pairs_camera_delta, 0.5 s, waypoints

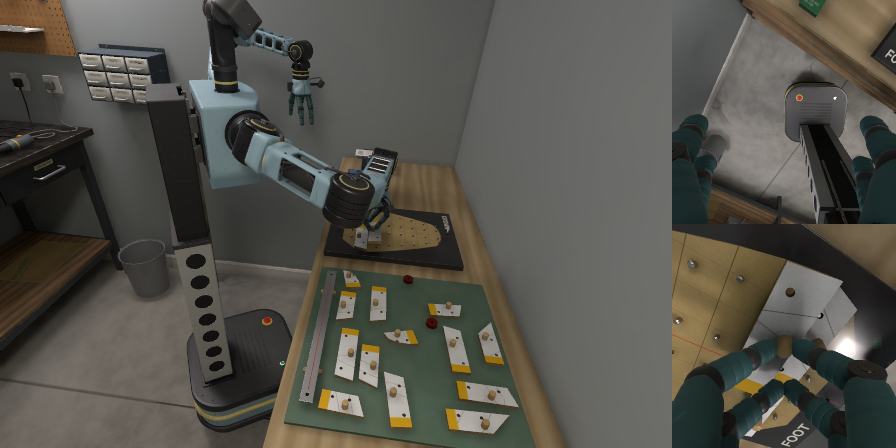R 110 -5 1133, -10 76 64, -92 18 -36, 9, tips 19 -12 131, 19 13 131, -19 6 131, -19 -7 130. L -131 -402 1340, -5 84 53, 40 51 -76, 112, tips 19 66 131, 19 -66 131, -19 -66 131, -19 66 131. Base. Camera 678, 5 -84 -54

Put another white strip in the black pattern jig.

R: position x=-1 y=+15 z=+9 rotation rx=+0.4 ry=+0.9 rz=-0.4 grip=-9 thumb thumb_x=+0 thumb_y=+4 thumb_z=-1 index index_x=+0 index_y=-6 index_z=-2 middle middle_x=+0 middle_y=-3 middle_z=-1 ring ring_x=+0 ring_y=+3 ring_z=-1 | L: position x=+0 y=+0 z=+0 rotation rx=+0.1 ry=+0.0 rz=+0.0 | base forward=+0 left=+0 turn_left=+0.0
